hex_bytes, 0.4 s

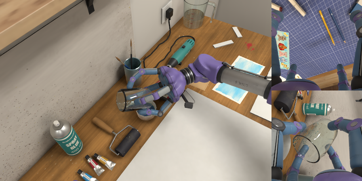R -44 630 445, -92 12 -37, -34 -70 62, 79, tips 0 -49 177, 50 0 178, 0 49 178, -48 0 177. L -304 616 -199, 0 100 0, 37 0 93, 195, tips 0 110 179, 110 0 179, 0 -110 179, -110 0 179. Camera 1508, -6 79 61, 100 8 0

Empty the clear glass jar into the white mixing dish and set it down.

7D17AF8F7B09531798AC28008008007F480C7F3800800800800800800800800800800800800000800800800800800800800800800800800800
